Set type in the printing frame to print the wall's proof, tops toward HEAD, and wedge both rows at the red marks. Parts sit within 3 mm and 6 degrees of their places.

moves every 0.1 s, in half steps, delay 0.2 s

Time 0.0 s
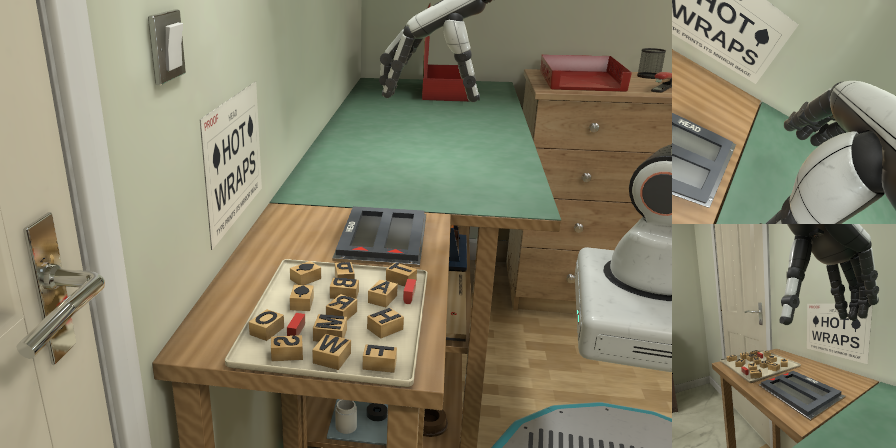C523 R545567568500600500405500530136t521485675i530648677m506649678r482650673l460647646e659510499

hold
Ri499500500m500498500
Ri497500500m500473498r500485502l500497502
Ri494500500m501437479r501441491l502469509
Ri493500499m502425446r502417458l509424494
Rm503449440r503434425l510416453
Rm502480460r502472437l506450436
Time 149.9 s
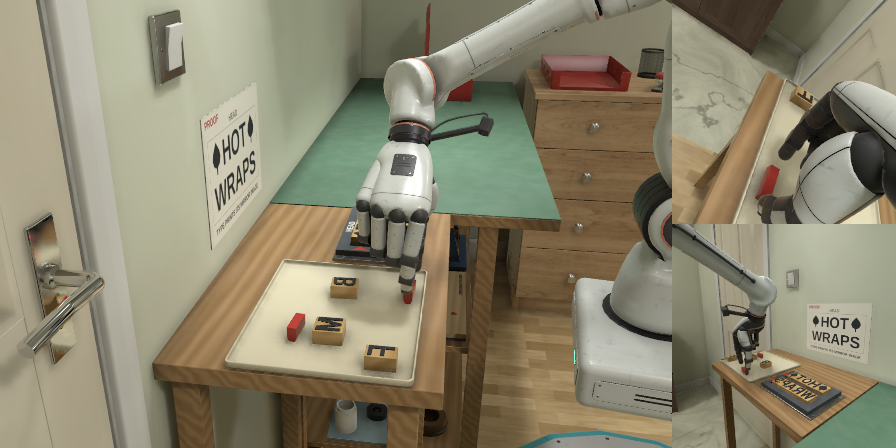C523 R527620477500600500473500404029t522531677i522602678m509562606r486557594l470556584e621511489

R502512501
R502508501
hold
hold
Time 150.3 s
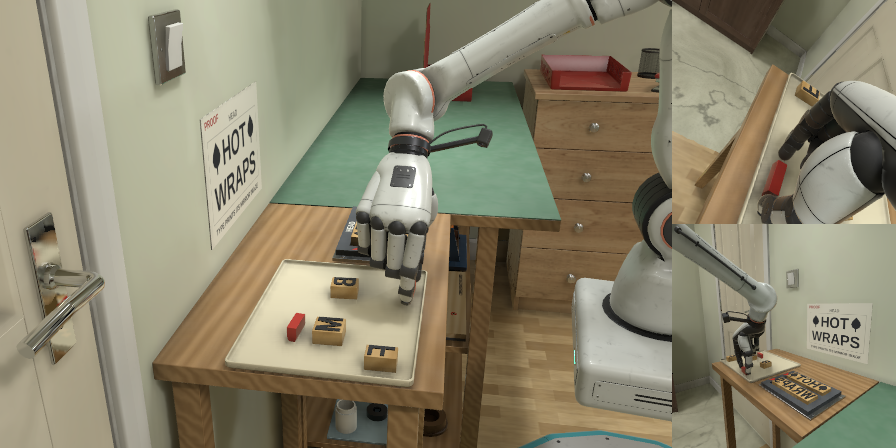C523 R527623478500600500473500404029t522531677i522602678m509562606r486557594l470556584e620511489

Rt500505500i500497500
Rt500507500i500491500
Rt499507500i499495500
Rt499506500i499494500
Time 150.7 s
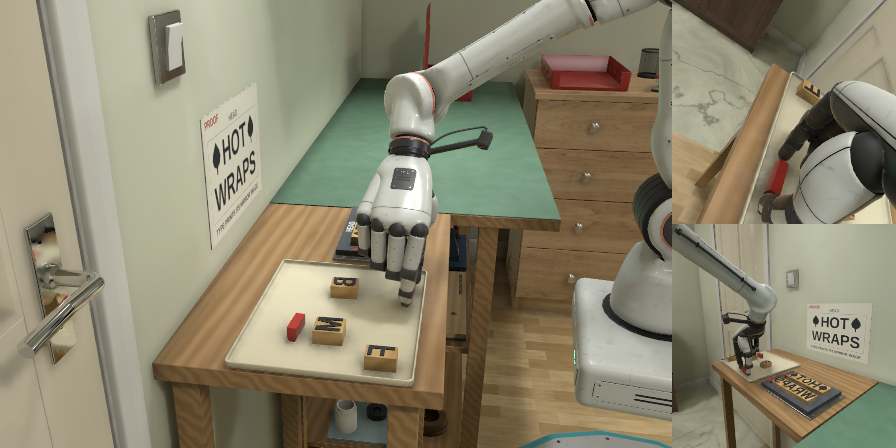C523 R527623478500600500473500404023t522536677i522598678m509562606r486557594l470556584e620511489

Rt500503499i500497499m500500499
Rt501506498i501492498m500500496r500501497l500500497
Rt501507498i501492498m500499495r500500496l501500496
Rt501509498i501492498m500500495r500500496l501501496
Rm500500495r500500496l501501496
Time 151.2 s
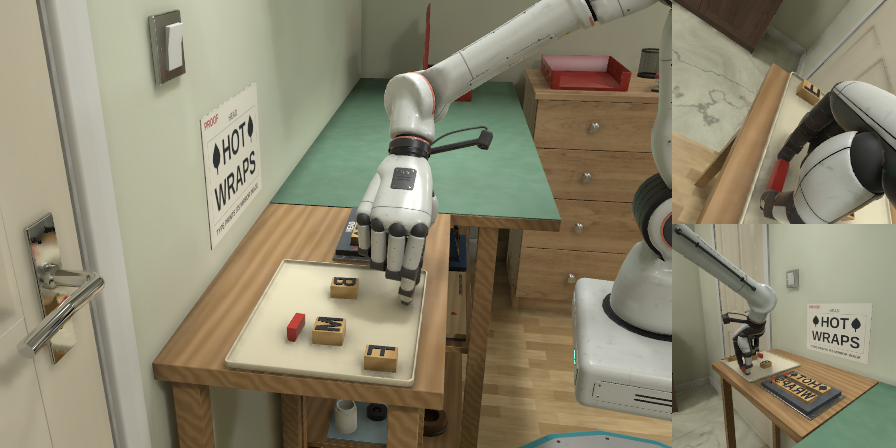C523 R527623478500600500473500404020t521537677i521596678m509562603r486558592l470556583e620511489

Rm500500496r500500496
Rm500500496r500501496l500501497
Rm500500496r500501496l500501497
R500490500m500500496r500501496l500501497
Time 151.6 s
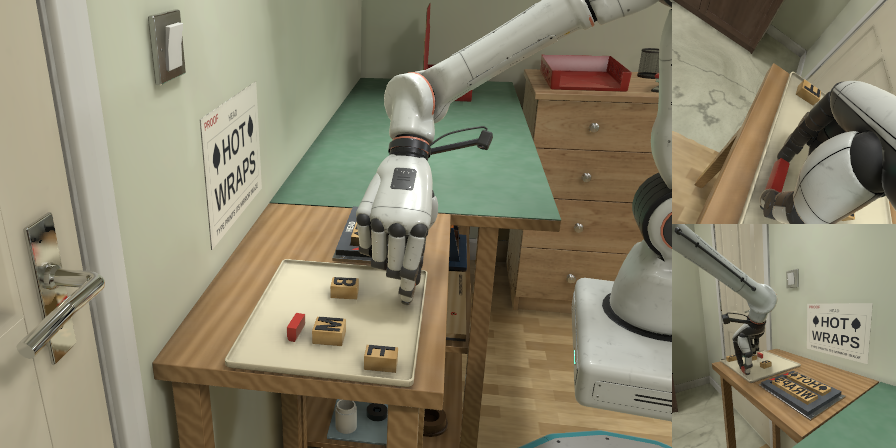C523 R527623478500600500473500404019t522538677i521596678m509562597r486557586l470557578e620511489

R500478500m500500496r500501496l500501497
R502466501
R501462503500502500500m500502498r499502498l500501498
R498464510500510500500
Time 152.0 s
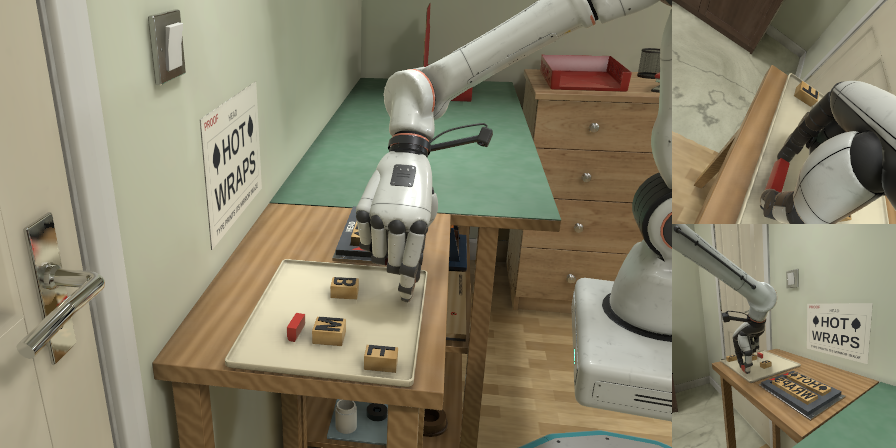C523 R527620477500600500473500404019t522538677i521596678m509562591r486559581l469558574e622511489

R495470519501520498500
R486482537503538497500m500501499r500501499
R478490556505556498500
R474496567505568498500
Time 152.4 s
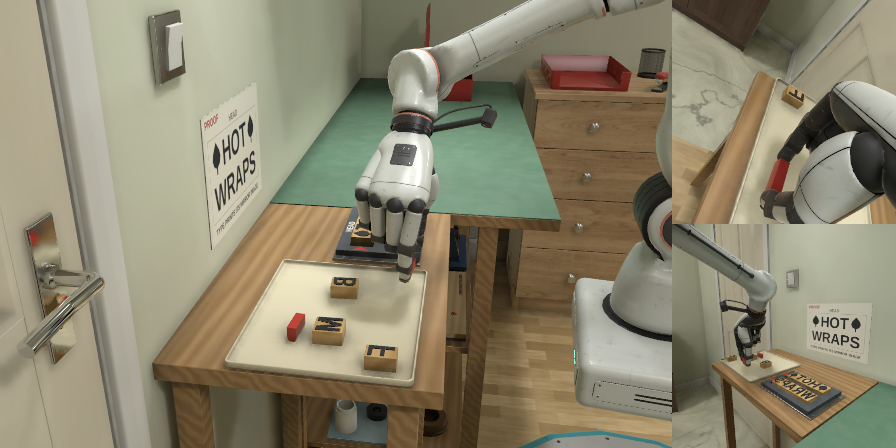C523 R526614480501600500462501408020t522538677i521596678m509564590r486560580l469559572e627510488

R474498574505574498500
R471498575505576498500
R471498575507574498500
R472500573507570498500
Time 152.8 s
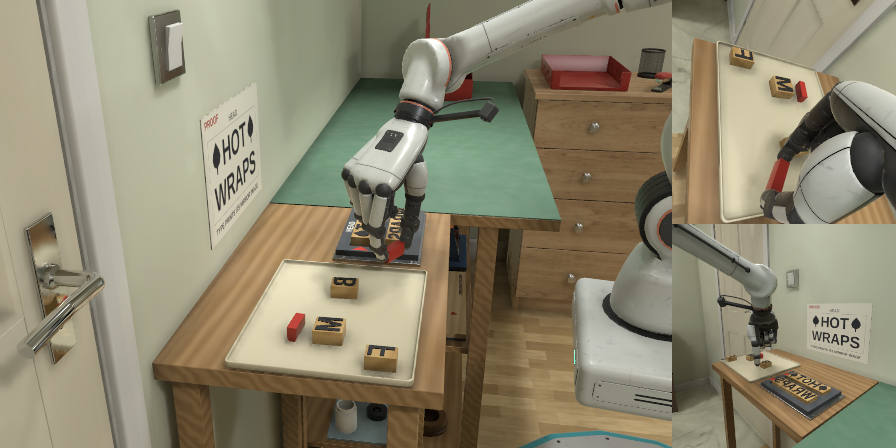C523 R521613493505600502426504433021t522538677i521596678m509564589r486561580l469559572e630510487

R473500569507568498500
R475502565505564498500
R476504562505560498500
R480508552505550498500
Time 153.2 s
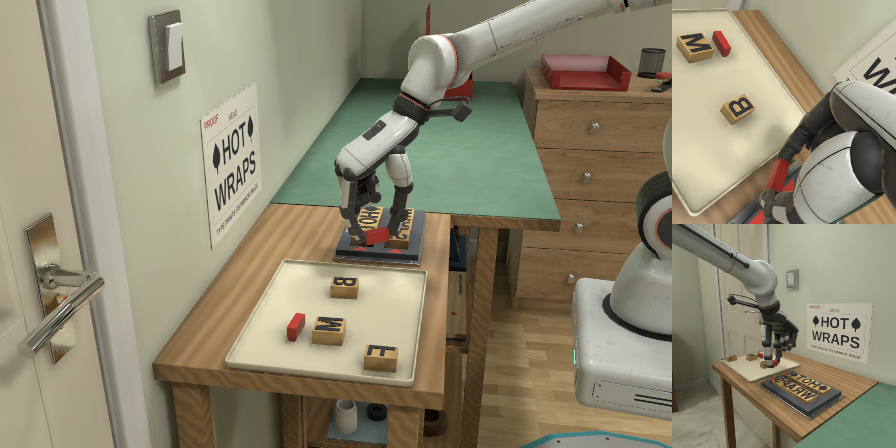C523 R515613510509600499401509487021t522538677i521596678m509564589r486561580l469559572e631510487

R486508537504534500500
R494508521504520500500
hold
hold
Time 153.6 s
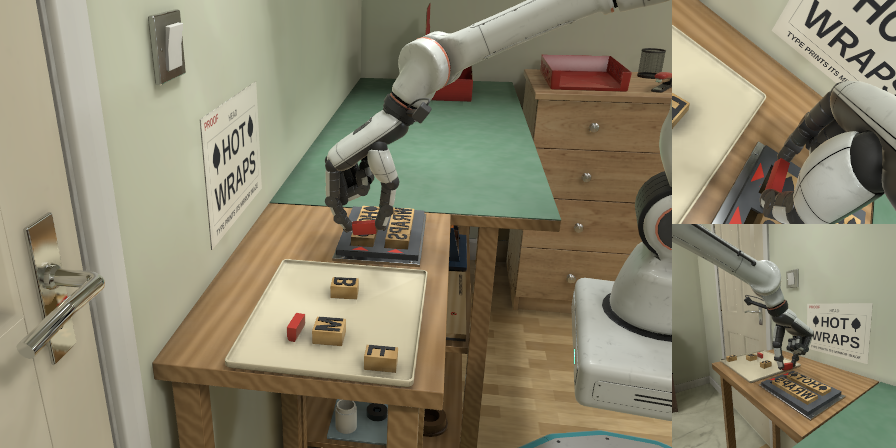C523 R511614519511599496402511517021t522538677i521596678m509564589r486561580l469559572e628510488

hold
R501508498
R501516496502498501500
R501520496
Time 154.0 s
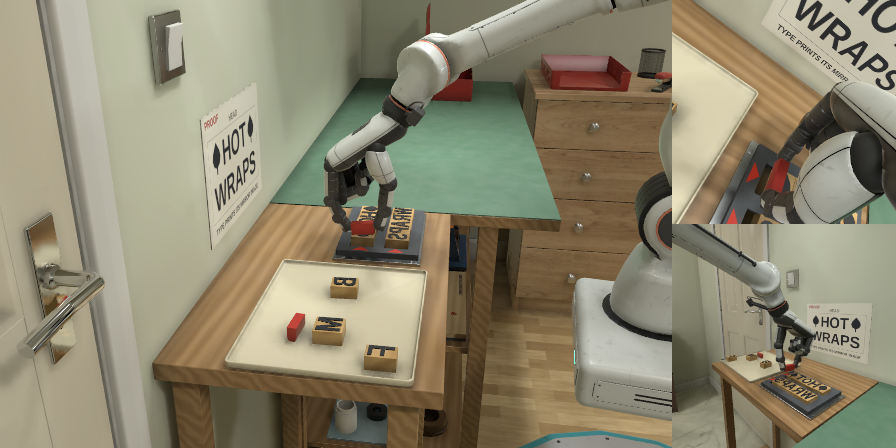C523 R511615520511599498403511521021t522538677i521596678m509564589r486561580l469559572e628510488

R501520498
R502514501
R501508503
R495502502
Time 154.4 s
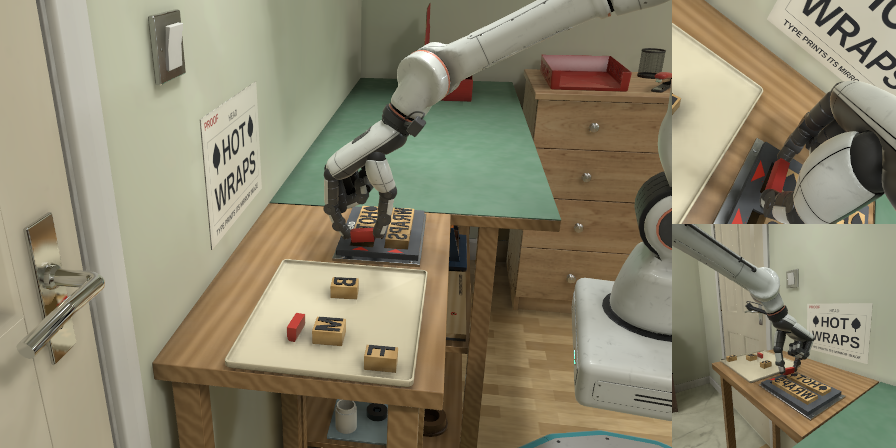C523 R510620520511599498403511520021t522538677i521596678m509564589r486561580l469559572e626510488

R490502503499500502500
R496502500501500509500
R504502500502500516500
R506502500504500517500
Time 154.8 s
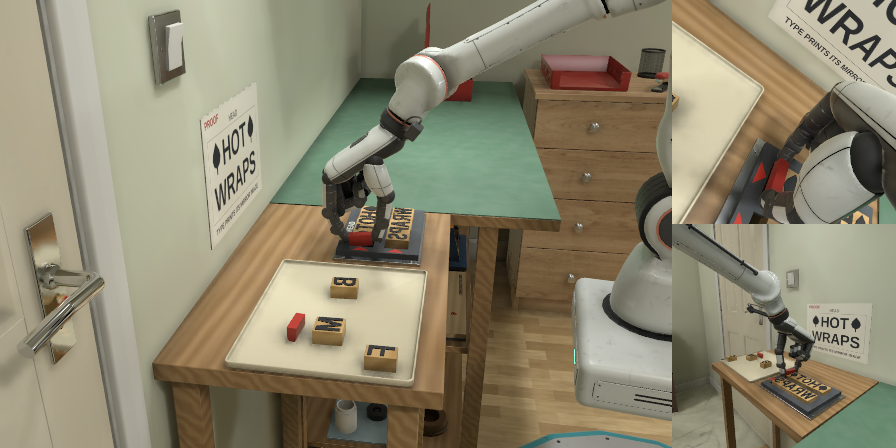C523 R509621520510600498403510520021t521537677i522594678m509564589r486561580l469559572e626510489

R506502500502502511500
R504502500
R504500500499500502500
hold
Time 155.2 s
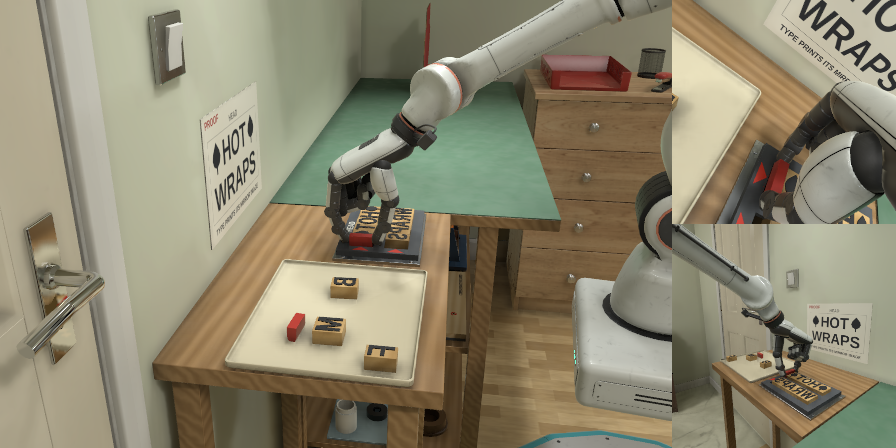C523 R510621520500600500402500521021t522537677i521594678m509564589r486561580l469559572e630510487

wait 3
Rt500507499i501495499
R500498500t500502500i500498500
Rt500499500i500501500
Rt500499500i500501500
Rt500498500i500502500
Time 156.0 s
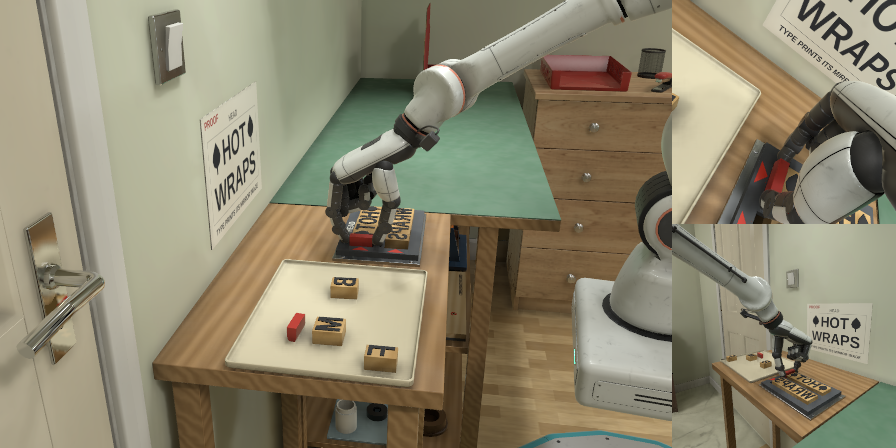C523 R510621520500600500402500521022t521537677i521596678m509564589r486561580l469559572e630510487

Rt500498500i500502500
hold
Rt500498500m500498506r500499502l501498504
Rm500497510r500497509l500498504
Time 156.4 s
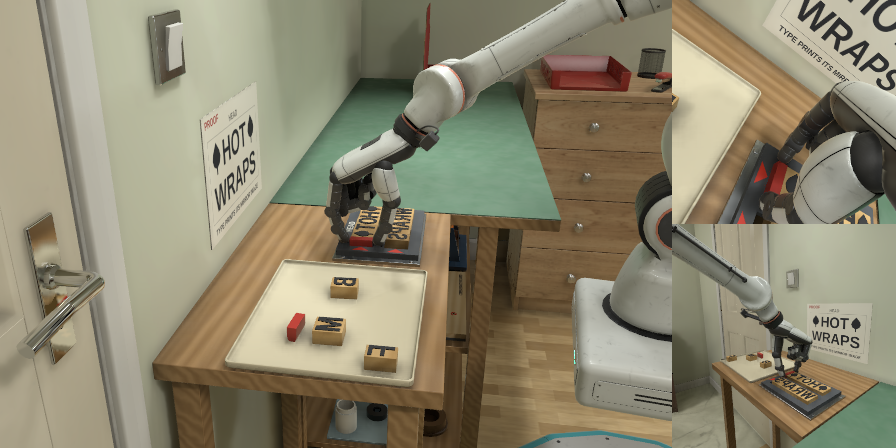C523 R510621520500600500402500521025t521534677i521598678m509564589r486561580l469559572e630510487

R501498498i500501500m500498511l501498508
R501498496m500500504r500499504
R500496494m499500503r500500503l500500504
R500492494m499500503r500499504l500500502
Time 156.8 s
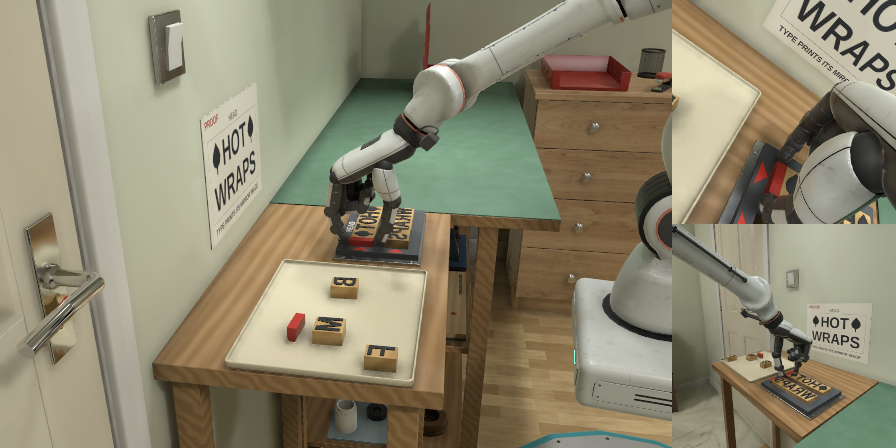C523 R510621520500600500402500521026t521533677i521599678m509561600r486558588l469556579e630510487

R500488494r500500503l500500502
R500484496m500500503r500500503l501500502
R499478497m500501503
R500476500r500500502l501499501
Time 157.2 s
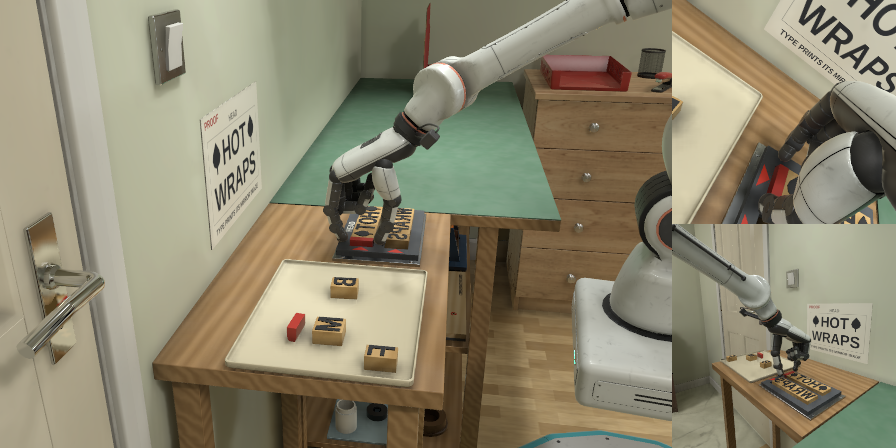C523 R510619518500600500402500521026t521533677i521600678m509561603r486557592l469556583e632510487

R502484501l500499501
Rl500499501
hold
hold
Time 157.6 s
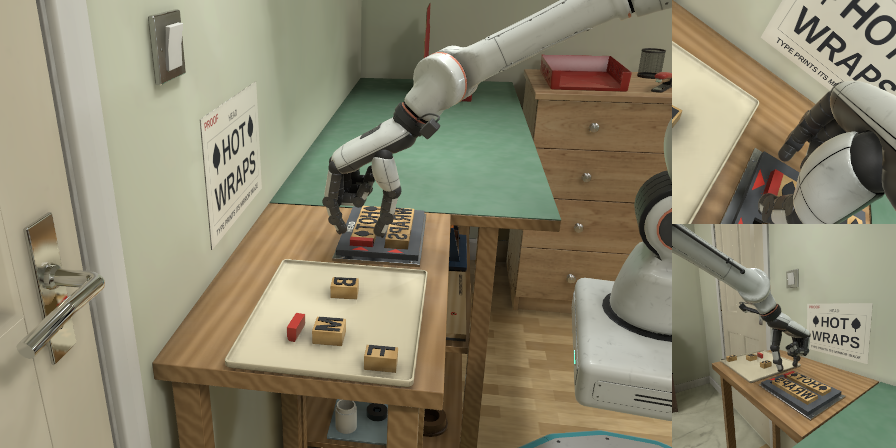C523 R510616518500600500402500521027t521533677i521600678m509562605r486557594l469555585e633510486

R494490487500490500500t500498500i500501500
R488484470500480500500
R477486442500462500500
R468492417500446500500
R462498399498436499500
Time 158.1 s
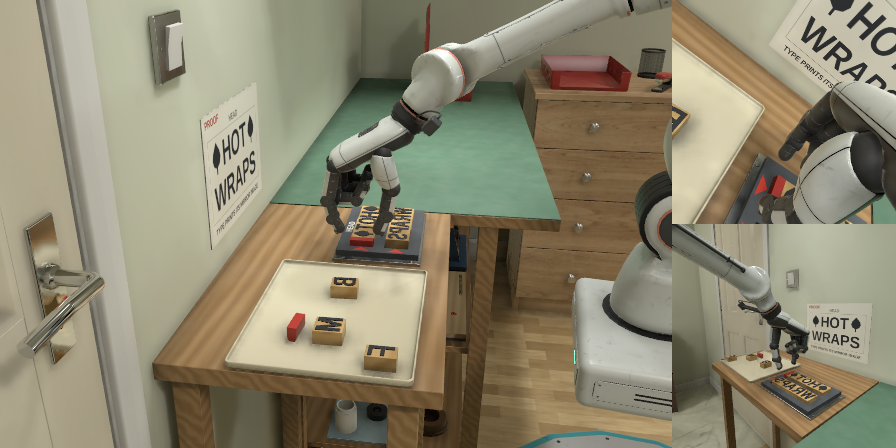C523 R508614513500600500400500510029t521531677i522601678m509562605r486557594l469555585e632510487

R457498389497428501500
R454498386496426500500
R454498386496426500500
R454500386496426500500
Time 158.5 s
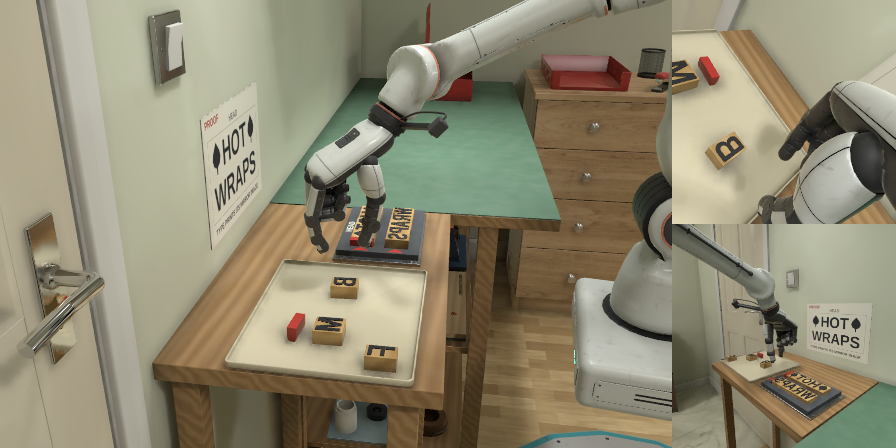C523 R499613492501600502408501461029t521531677i522601678m509562605r486557594l469555585e620511489

R456502387494426500500
R458504392494430500500
R463506402496438500500
R472510427496452500500
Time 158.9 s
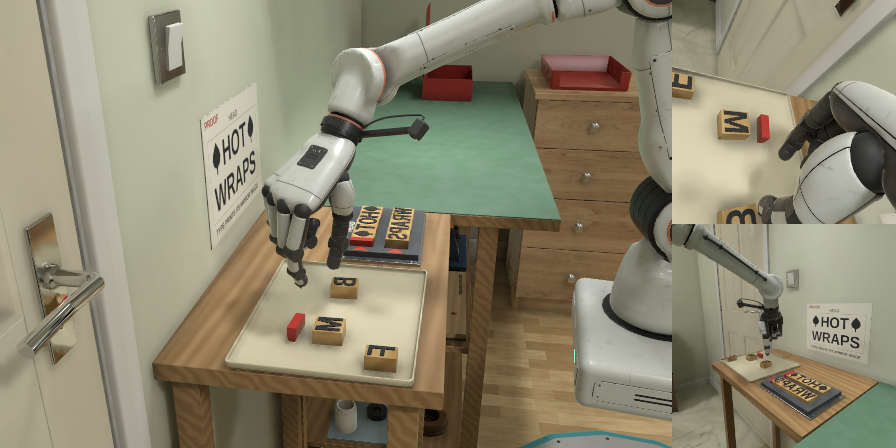C523 R489614467501600502443502418029t521531677i522601678m509562605r486557594l469555585e599516488

R481512454496470500500
R493506480496486500500
R500500494
hold
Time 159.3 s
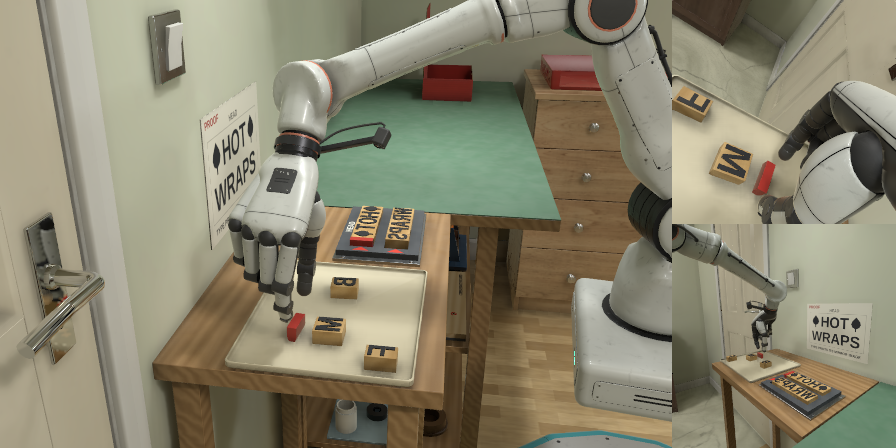C523 R484616452500600501471501404029t521531677i522601678m509562605r486557594l469555585e587522486

hold
hold
hold
hold
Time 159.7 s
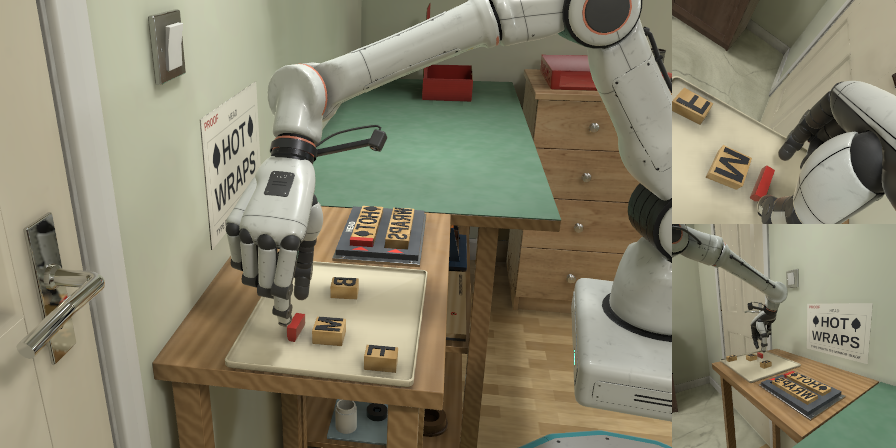C523 R484616452500600500471500404029t521531677i522601678m509562605r486557594l469555585e587522486

R504496501
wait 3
R506506502500502500500
R508514501500504500500
R508520501
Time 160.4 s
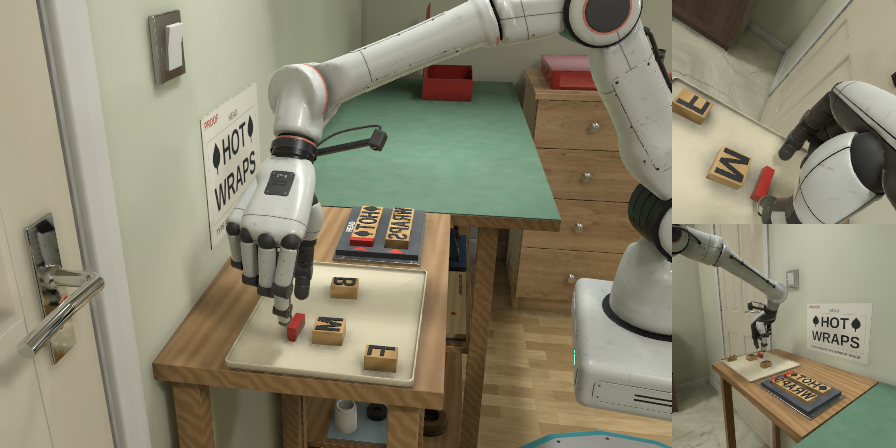C523 R484616452500600500471500404029t521531677i522601678m509562605r486557594l469555585e587522486

R504520500
R504520501
R502516501
R502512501
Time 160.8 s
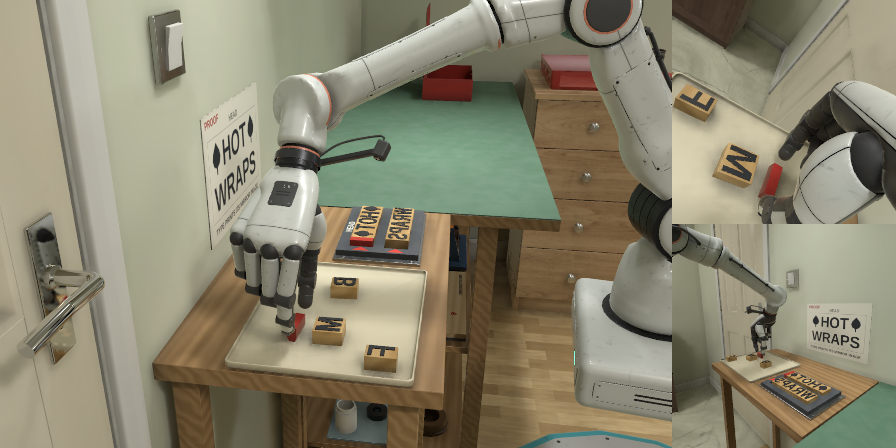C523 R485621452500600500469500405029t521531677i522601678m509562605r486557594l469555585e587522486

R502506501
R504502501
hold
Rt500507500i499495500
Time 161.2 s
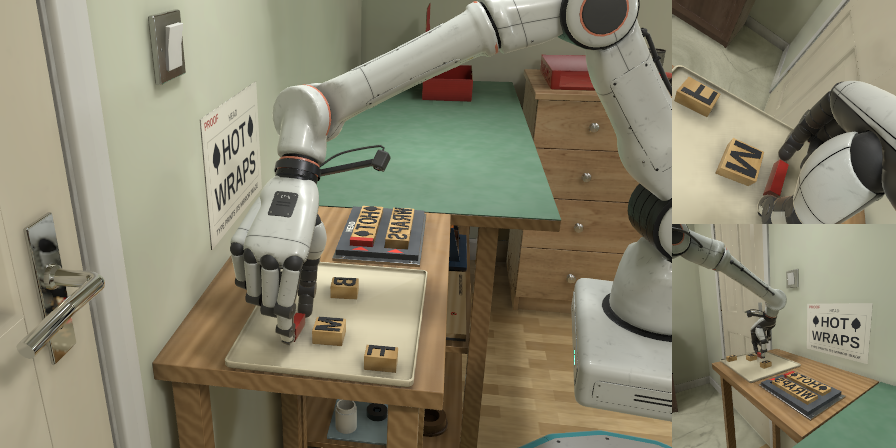C523 R485623452500600500470500405029t521531677i522601678m509562605r486557594l469555585e586523486

Ri500490500
Rt500506500i500495500
Rt500501500i500498500
Rt500505499i500496499m500500499r500500499l501500499
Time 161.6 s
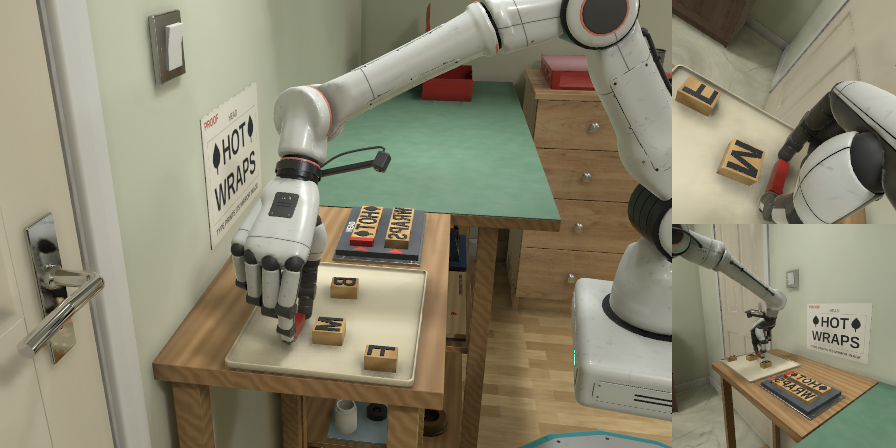C523 R485623452500600500470500405021t521536677i521596678m509562605r486557594l469555585e587522486

Rt501508498i501492498m500500496r500500496l501501496
Rm500500495
Rt501508498i501491498m500500495r500500496l501501496
Rm500500496r500500496l501501496
Rm500500496r500500496
